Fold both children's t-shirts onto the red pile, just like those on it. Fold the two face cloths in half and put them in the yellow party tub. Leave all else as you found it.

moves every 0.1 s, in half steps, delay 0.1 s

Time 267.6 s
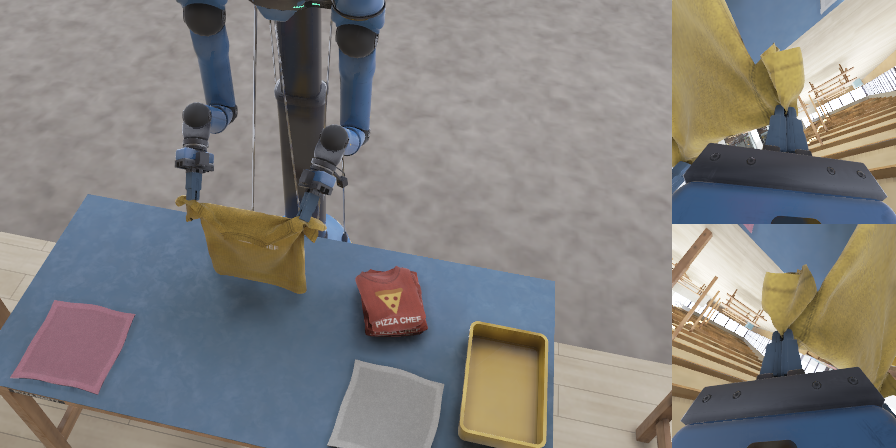C550 R408828546499553415570561537003e413845659 L483827528465553423555445437004e520845635

hold
hold
hold
hold
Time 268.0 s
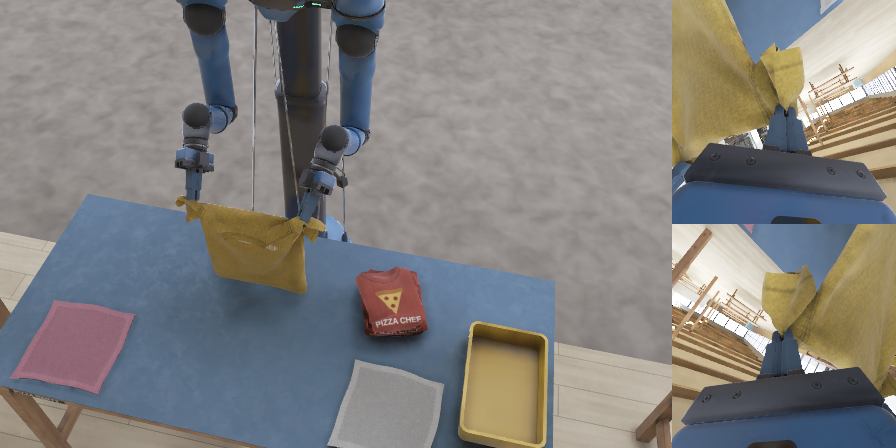C550 R408828546499553415570561537003e413845659 L483827528465553423555445437004e520845635

hold
hold
hold
hold
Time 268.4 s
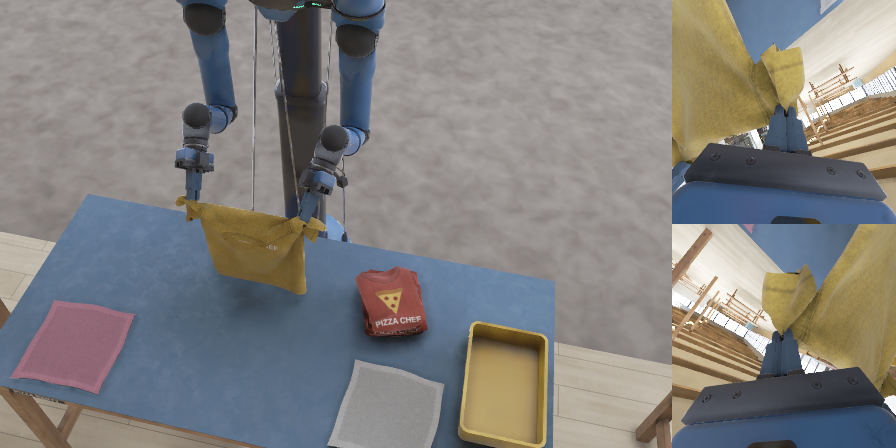C550 R408828546499553415570561537003e413845659 L483827528465553423555445437004e520845635

hold
hold
hold
hold
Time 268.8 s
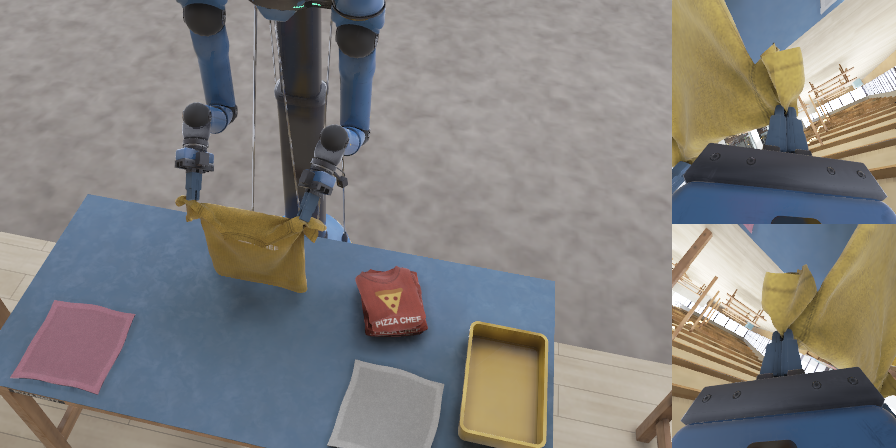C550 R408828546499553415570561537003e413845659 L483827528465553423555445437004e520845635

hold
hold
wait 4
B495500500
B484500501
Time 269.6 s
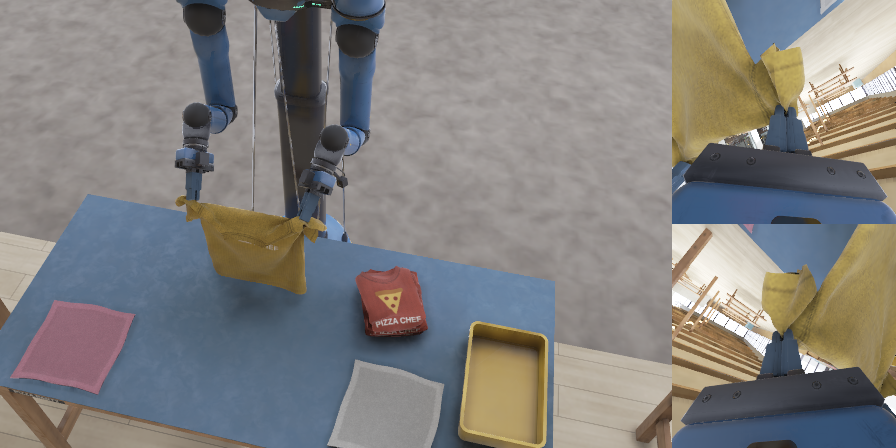C550 R408828546499553415570561537003e413845659 L483827528465553423555445437004e520845635

B471500501
B459500500
B449500500
B442500501
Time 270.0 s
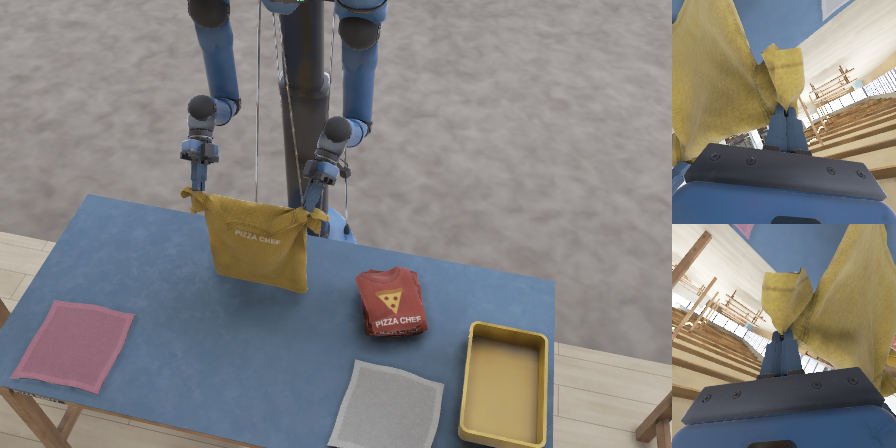C550 R411828558499553415570561538003e416845670 L486828541465554423555446437004e522845646

L502496508 B439500501
B439500501
B442500501
B447500501
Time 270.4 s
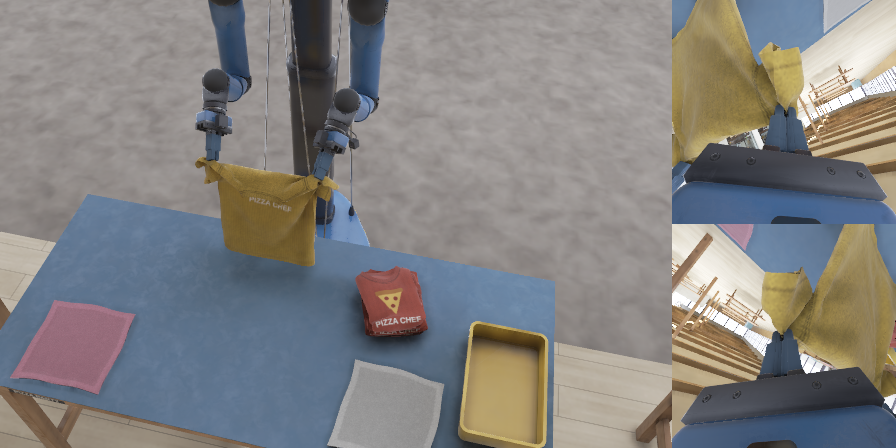C550 R418827587499553415569561537003e421845696 L492827570465553423556445437004e528845672

B454500500
B463500500
B474500501
B487500501
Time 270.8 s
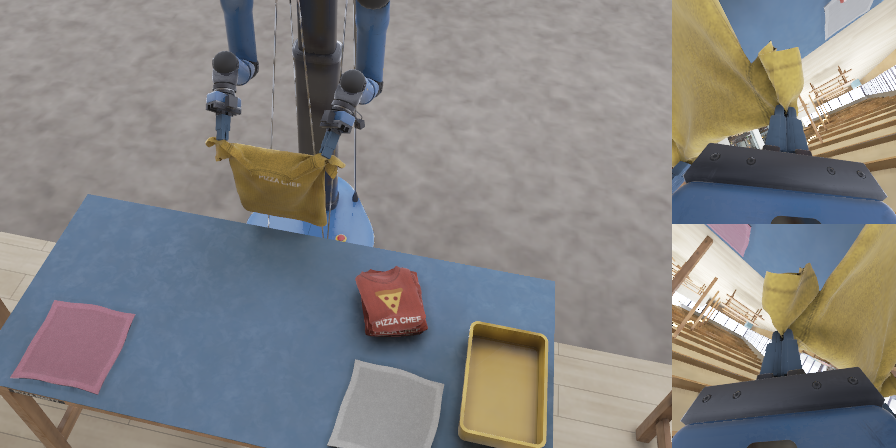C550 R422827606499553415569562537003e426845716 L497827589465553423556445438004e532845693

hold
hold
hold
hold
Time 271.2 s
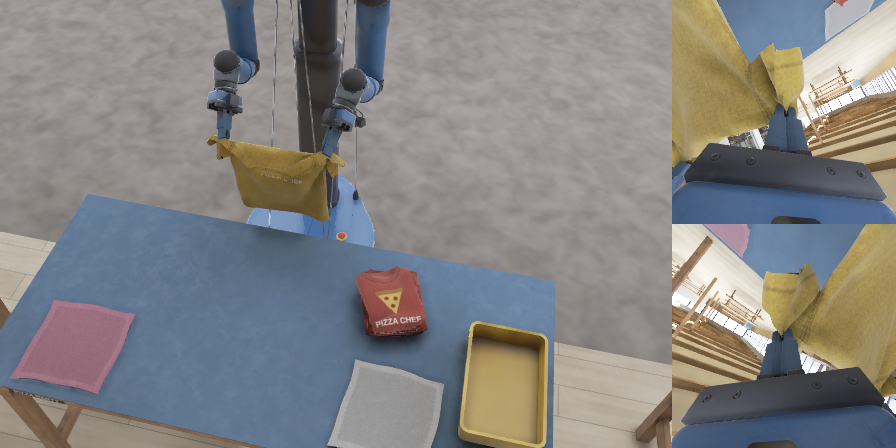C550 R422828606499553415569561538003e427845720 L497828589465553423556446437004e533845696

hold
B500500500
hold
hold
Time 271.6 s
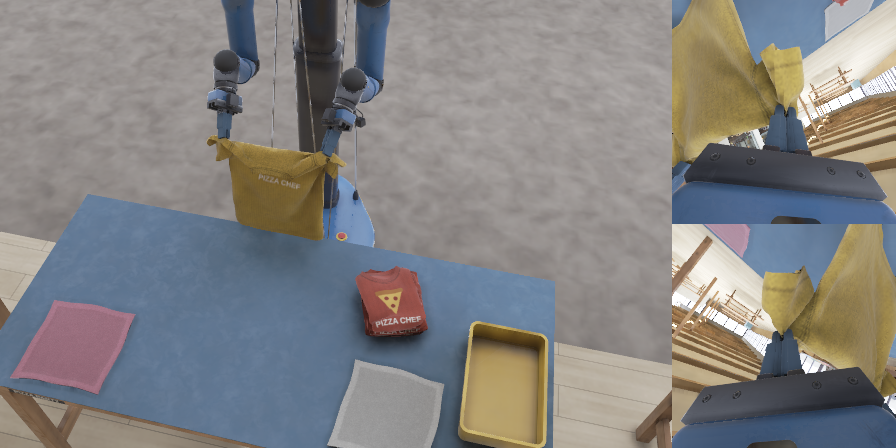C550 R422827607499553415569561538003e427845719 L497827590465553423556445437004e533845696

hold
R499512514 L503514514
R498524538 L509526536
R499536557 L512536555498500501500
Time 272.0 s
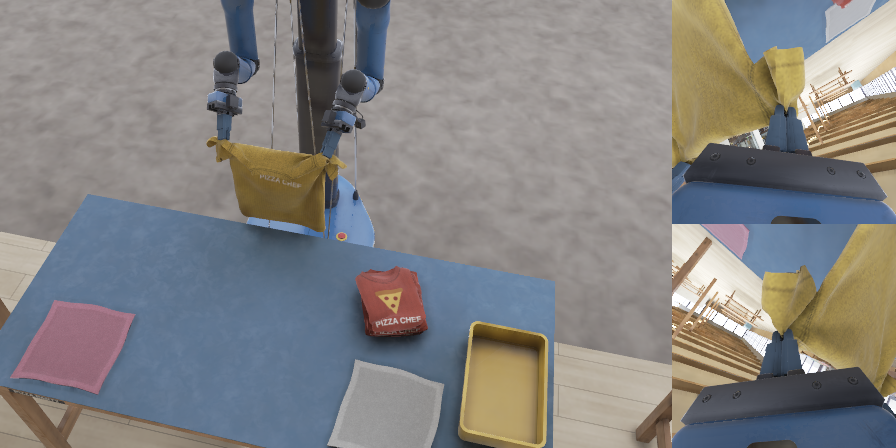C550 R422830608499553415569561538003e427845721 L497830591465554423556446437004e534845698

R502546565 L511546562
R503554564504500498500 L513554561504502498500
R507558558510500497500 L513558557510502497500
R508562553514498497500 L513562552515502499500
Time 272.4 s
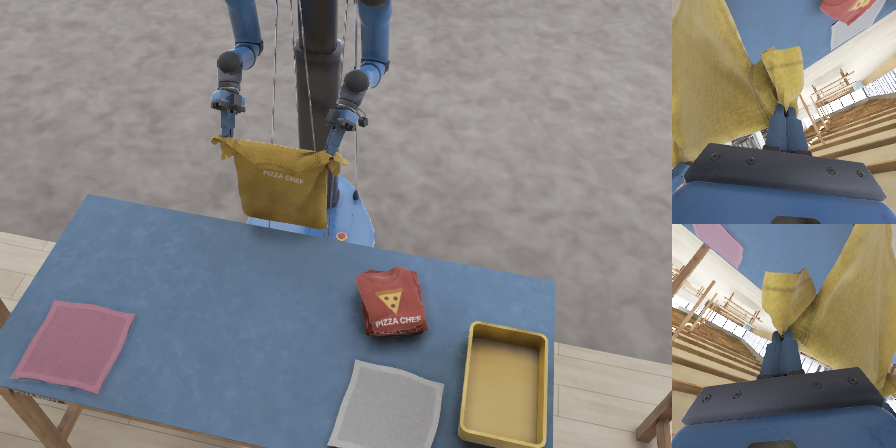C550 R423840622500555416570560539003e428841742 L500840605465555424555446436004e539841718

R507564551516498496500 L512564551517502498500
R509566550516498496500 L513564548516502496500
R510566547516498496500 L512566546516502496500
R507568537519498497500 L509570538519502497500
